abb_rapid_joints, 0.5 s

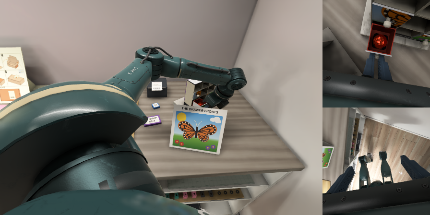R joints 127 31 -97 98 -57 98 -113, 403 -106 351, 0 0 -100, 0 -100 0, 110. L joints 86 47 -98 82 72 -92 127, 525 366 73, 0 37 -93, 100 1 0, 10. Torso joints 368. Base. Head 57 40. Camera 76 71 505, 42 64 -65, 84 -55 0
T_ROB_R: MoveAbsJ [127.2,31.0,-97.4,97.6,-56.9,97.7,-113.0], vmax, fine, tool0;
T_ROB_R: g_MoveTo 110.0;
T_ROB_L: MoveAbsJ [86.1,47.3,-97.9,82.3,71.5,-91.8,127.0], vmax, fine, tool0;
T_ROB_L: g_MoveTo 9.7;
Set_torso [367.8];
Set_base [0.0,0.0,0.0];
Set_head [56.6,40.4];

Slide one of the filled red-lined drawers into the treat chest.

T_ROB_L: MoveAbsJ [86.0,48.5,-97.9,81.9,71.0,-91.2,125.4], vmax, fine, tool0;
T_ROB_L: g_MoveTo 0.0;
Set_base [-0.2,0.1,0.0];
